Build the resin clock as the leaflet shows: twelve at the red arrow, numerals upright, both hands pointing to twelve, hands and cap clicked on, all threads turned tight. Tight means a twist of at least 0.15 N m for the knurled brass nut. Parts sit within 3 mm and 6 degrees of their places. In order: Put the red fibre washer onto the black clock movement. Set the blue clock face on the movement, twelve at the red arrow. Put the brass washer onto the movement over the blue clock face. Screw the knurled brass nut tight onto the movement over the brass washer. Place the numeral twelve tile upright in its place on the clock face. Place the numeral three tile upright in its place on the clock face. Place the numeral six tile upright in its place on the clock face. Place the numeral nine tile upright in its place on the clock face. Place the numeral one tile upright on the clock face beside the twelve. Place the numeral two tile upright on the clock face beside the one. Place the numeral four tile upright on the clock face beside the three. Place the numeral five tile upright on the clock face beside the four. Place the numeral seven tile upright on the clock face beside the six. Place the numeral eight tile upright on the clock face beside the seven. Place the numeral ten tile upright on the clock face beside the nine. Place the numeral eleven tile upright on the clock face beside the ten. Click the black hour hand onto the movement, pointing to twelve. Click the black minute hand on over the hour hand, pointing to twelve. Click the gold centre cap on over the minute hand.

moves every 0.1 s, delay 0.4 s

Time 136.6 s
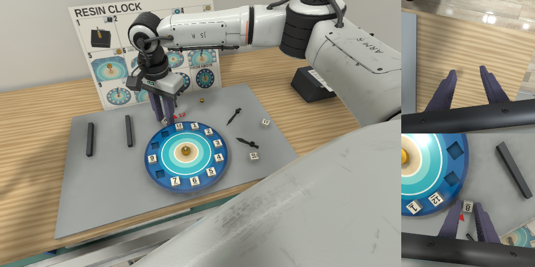C552 R475619353500600500412500547019e548542338 L377594285500600500418500443050e377523210 E468552

R500488500500500500490
R500475497500499500500
R500469483500493500500
R501470468500485500500
R503478456500479499500
R503489450499477499500
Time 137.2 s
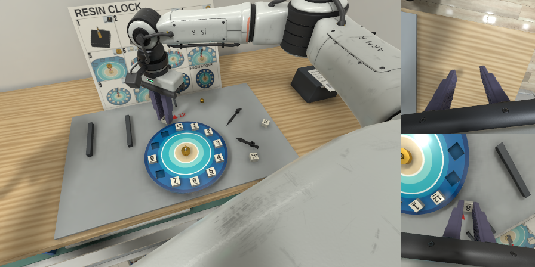C552 R475615353500600500412499547019e548541338 L377594285500600500418500443050e377523209 E468552

R502497448499476499500
R502501447499475500500
R503506447499475500500
R503511450499477500500
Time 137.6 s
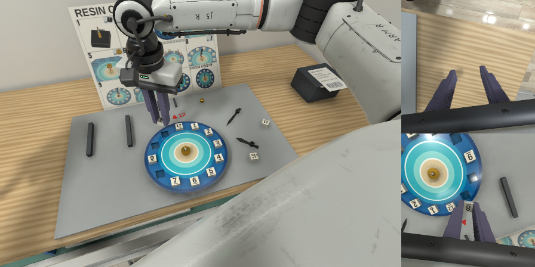C552 R475604337500600501403500524019e550536338 L377594285500600500418500443050e377523210 E468552

R502514463499483499500e488503499
R501514478499490499500
R500509490499496500500
hold
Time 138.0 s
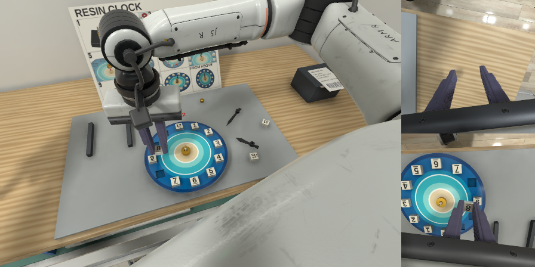C552 R476605314500600501401500486019e548536338 L377594285500600500418500443050e377523210 E468552

hold
R500500500500500500500
hold
R500503500
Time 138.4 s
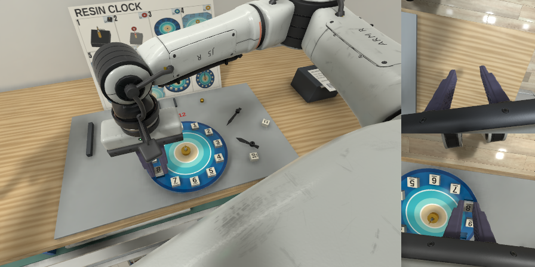C552 R477610305500600500404500473019e544537337 L377594285500600500418500443050e377523210 E468552

R500506501
R500507501
R500505500
R500504500
R500503500
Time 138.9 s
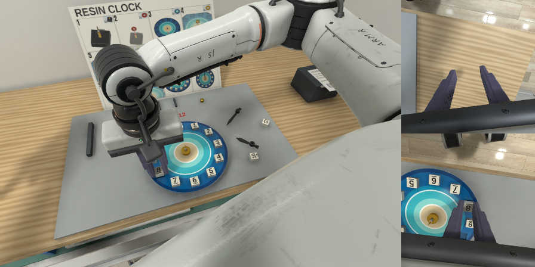C552 R477611305500600500404500473019e544538337 L377594285500600500418500443050e377523210 E468552

hold
hold
R500501500500500500510
R500501500500500500509
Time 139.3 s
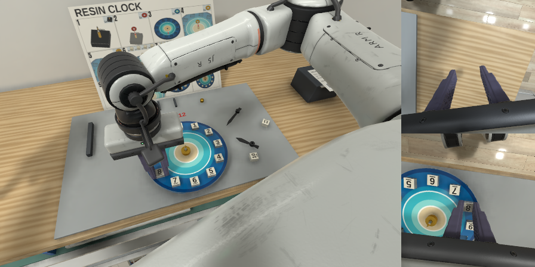C552 R477613305500600500404500473019e544539337 L377594285500600500418500443050e377523210 E468552

hold
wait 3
R500493500
R501481500
R513479503500501500500
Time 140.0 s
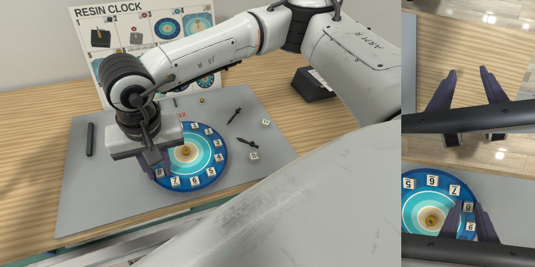C552 R477613305500600500404500473028e544539337 L377594285500600500418500443050e377523210 E468552

R533487508500502500500
R547495512500503500504
R552499513500504500500
R552501513500504499500
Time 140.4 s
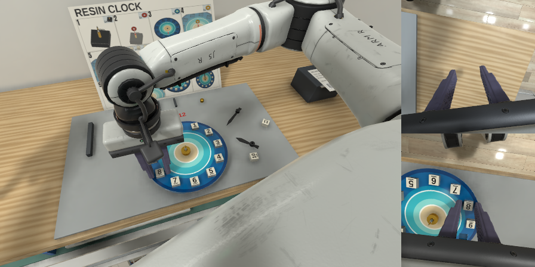C552 R477609305500600500404500473028e545537337 L377594285500600500418500443050e377523209 E468552

R551503512500503499500e559500487
R551504513500503499500
R551505513500504499500
R551508512499504499500
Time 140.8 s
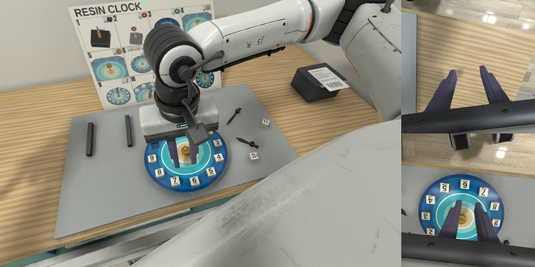C552 R495606310499600500403499477031e565536337 L377594285500600501418500443050e377523209 E468552

R550509512500504499500
R543511510500503499500
R529513507500502499500
R515510505
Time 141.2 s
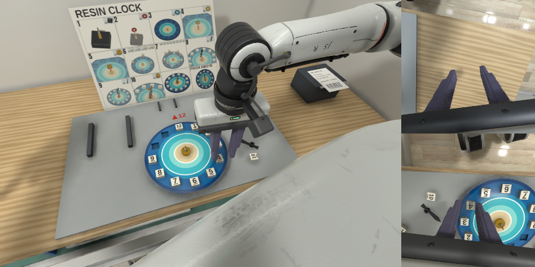C552 R518608315499600500402499483032e592538328 L377594285500600500418500443050e377523210 E468552

R506505502
hold
hold
hold
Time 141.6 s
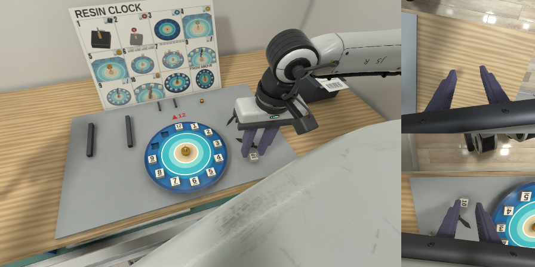C552 R536613320499600500401499487032e611540314 L377594285500600501418500443050e377523210 E468552

R500508500
R500515500500500500481
R499512500
R499505500
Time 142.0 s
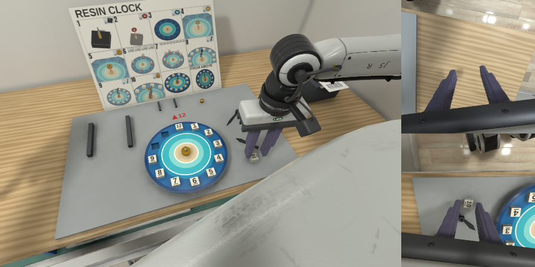C552 R538614320500600500401500487032e612540313 L377594285500600500418500443050e377523210 E468552

hold
hold
hold
R496489500500503500500
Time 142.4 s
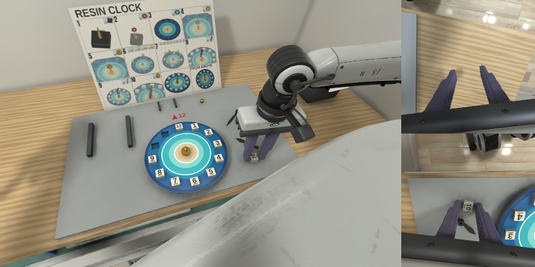C552 R537619320500600500401500487026e612541313 L377594285500600500418500443050e377523210 E468552

R487477501500508500490
R470473503500518500500
R454475505500528500500e455489536 Le500500499
R446478506500533500500
R444481505500534500500
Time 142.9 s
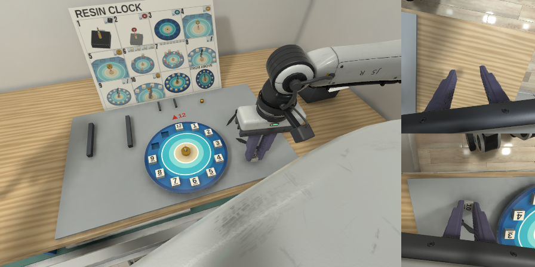C552 R537617320500600500401500489019e611541314 L377594285500600500418500443050e377523210 E468552

R443485505500535501500
R442489506501536501500
R441493505501536501500
R441498505501536501500e445494508
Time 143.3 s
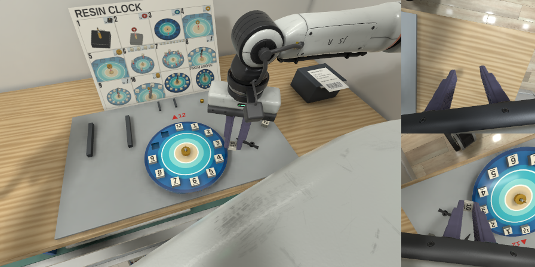C552 R519606322501600500404501527019e593537328 L377594285500600500418500443050e377523210 E468552

R443507506500535501500e448498503
R449517506500531502500
R466523504501521501500
R484523502501510501500
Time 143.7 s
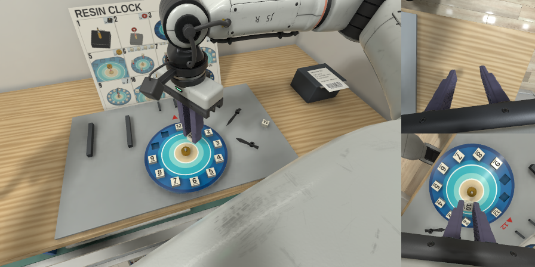C552 R493600324501600500432501573019e566534337 L377594285500600500418500443050e377523210 E468552

R496516501501504501500
hold
hold
R500500500
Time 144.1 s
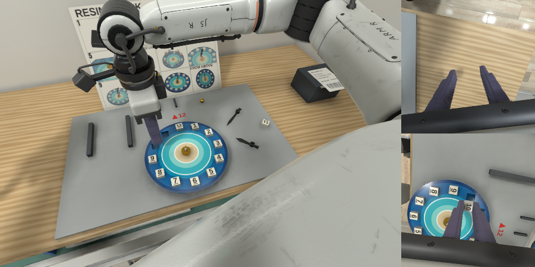C552 R472606326501600499470501595019e546535337 L377594285500600500418500443050e377523210 E468552

hold
R500503500
R500506500
R500507500
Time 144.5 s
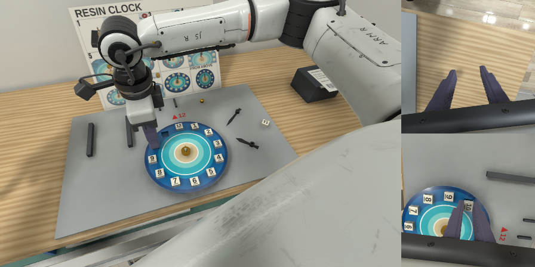C552 R471610327500600500473500596019e545537337 L377594285500600500418500443050e377523210 E468552

R500506500
R500504500
R500503500
hold
hold
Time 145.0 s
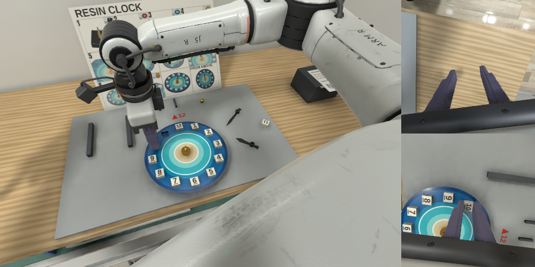C552 R471612327500600500473500596019e545538337 L377594285500600500418500443050e377523210 E468552

R500501500500500500510
R500501500500500500509
hold
hold
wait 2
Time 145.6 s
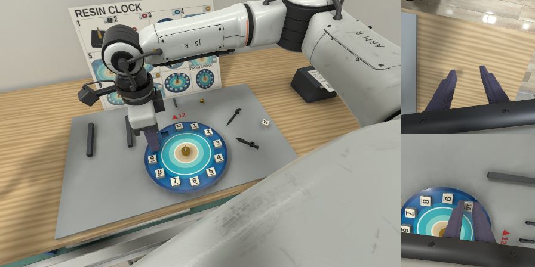C552 R471613327500600500473500596019e545539337 L377594285500600500418500443050e377523210 E468552

R501498501
R506490502500498500500
R514482504500496500500
R531485509500491500500
R547492515500486500504
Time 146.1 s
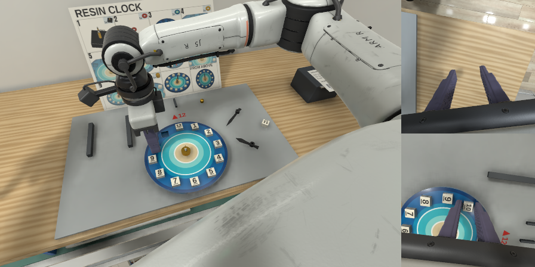C552 R471614327500600500473500596028e545539337 L377594285500600500418500443050e377523210 E468552

R554497517499485500500
R555500516499485500500
R555502516500484500500
R555503516500484499500e551500484
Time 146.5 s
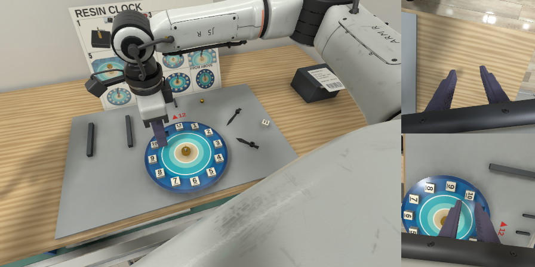C552 R478608329500600501466500594028e553536338 L377594285500600501418500443050e377523210 E468552

R554504516500485499500e549498480
R554504517500485499500
R555505517500484499500
R554506516500484499500
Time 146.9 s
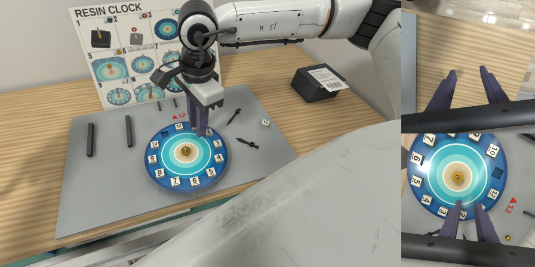C552 R503608336499600500444499583028e579537334 L377594285500600501418500443050e377523210 E468552

R554507516500485499500
R552508516500485499500
R541508512500488499500
R527507508500492499500
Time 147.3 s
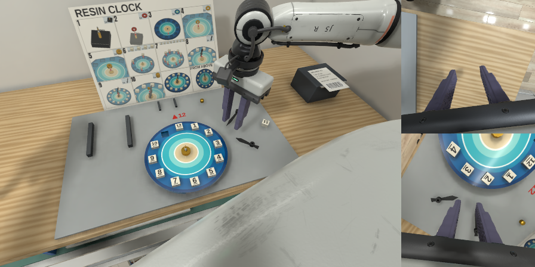C552 R527610343499600500426499568032e600538324 L377594285500600501418500443050e377523210 E468552

R513504504
hold
hold
R499500500
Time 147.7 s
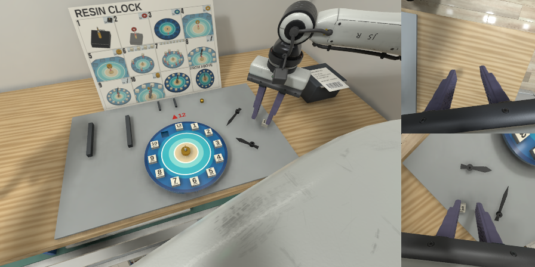C552 R549613349499600500414500551032e613540311 L377594285500600501418500443050e377523210 E468552

hold
hold
R500508500
R500516500500500500481
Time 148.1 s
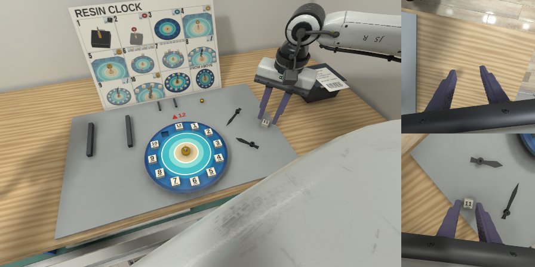C552 R552614350500600500412500548032e615540310 L377594285500600500418500443050e377523210 E468552

R500513500
R500506500
hold
hold
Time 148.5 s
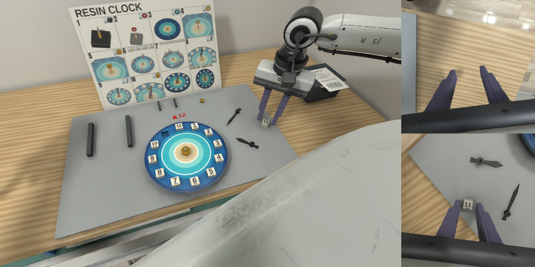C552 R552616350500600500412500548032e615540310 L377594285500600500418500443050e377523210 E468552

hold
hold
hold
R494491499500505500490
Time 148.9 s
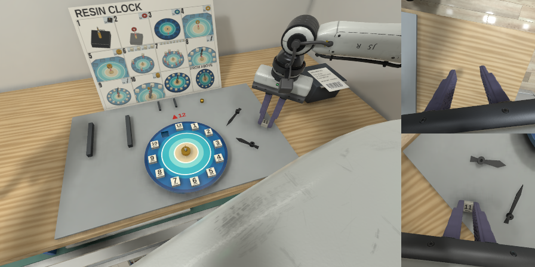C552 R552619350500600500412500548019e614541310 L377594285500600500418500443050e377523210 E468552

R485482498500513500500
R469482494500527500500
R455485491500540500500e474495526
R449488490500545500500e467493530 Le500499500
R448489490500547500500e462492529
R448490490500548501500
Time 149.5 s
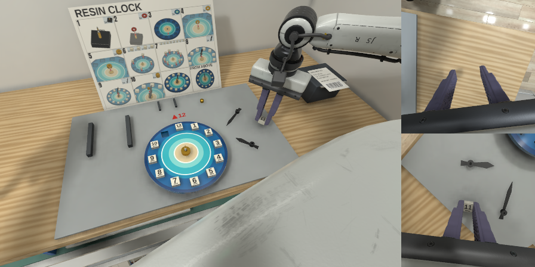C552 R547614350500600500421500561019e613540312 L377594285500600500418500443050e377523210 E468552

R448491490500548501500
R448493490500547501500
R448494490500547501500
R449495490500548500500
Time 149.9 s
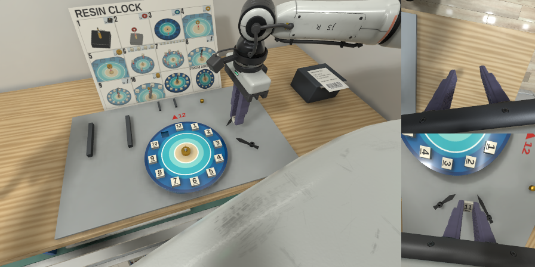C552 R525609345501600500477500597019e599538324 L377594285500600500418500443050e377523210 E468552

R449497490501548500500
R448502490501547501500e451495507
R451506491501544501500
R464511494500533501500
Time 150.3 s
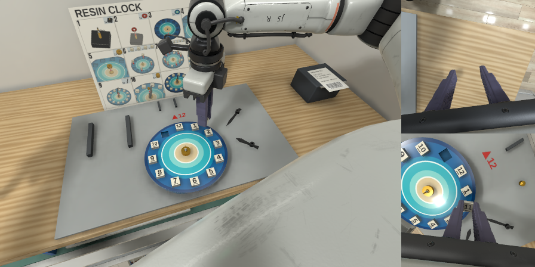C552 R502606341500600499548500588019e579536334 L377594285500600500418500443050e377523210 E468552

R480515496500520501500
R492510499500509501500
R498503500
hold
